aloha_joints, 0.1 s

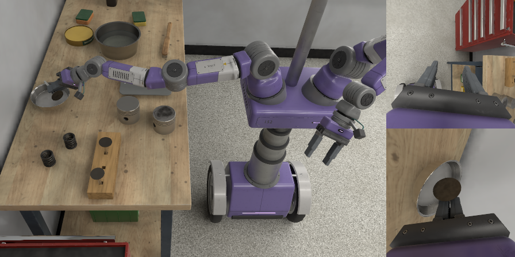R joints 76 81 -115 32 134 37 33, 19 -973 68, -2 -84 -54, 51 -47 71, 8. L joints 8 26 42 124 113 -24 76, 433 -43 182, 41 -41 -82, -18 -91 37, 60. Torso joints 268. Camera 1114 -528 1064, -67 8 -74, 4 100 7
[0.143, 0.461, 0.727, 2.156, 1.973, -0.426, 1.333, 0.64, 1.329, 1.422, -2.005, 0.564, 2.338, 0.645, 0.575, 0.09, 0.268]

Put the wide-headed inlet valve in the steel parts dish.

[0.144, 0.460, 0.728, 2.157, 1.973, -0.425, 1.332, 0.64, 1.341, 1.441, -1.985, 0.533, 2.331, 0.604, 0.583, 0.00, 0.268]
